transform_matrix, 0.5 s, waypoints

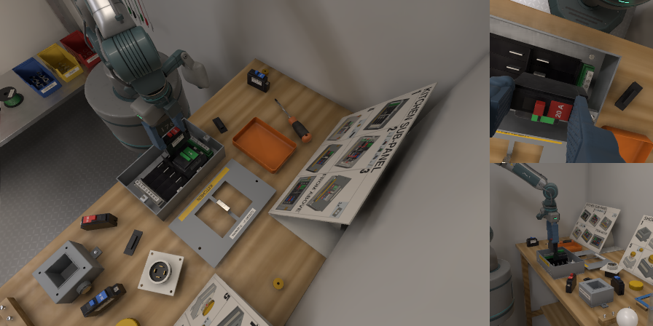R 385 -80 148, 0 10 -99, -3 99 10, 56. Base. Camera 781 -261 713, -30 34 -89, 76 65 -1
matrix: -0.999 -0.035 0.001 0.385 -0.035 0.994 0.103 -0.080 -0.004 0.103 -0.995 0.148; gripper: 0.056
base: 0.000 0.000 0.000

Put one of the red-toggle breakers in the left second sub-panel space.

matrix: -0.999 -0.040 0.002 0.386 -0.039 0.995 0.094 -0.083 -0.006 0.094 -0.996 0.135; gripper: 0.044
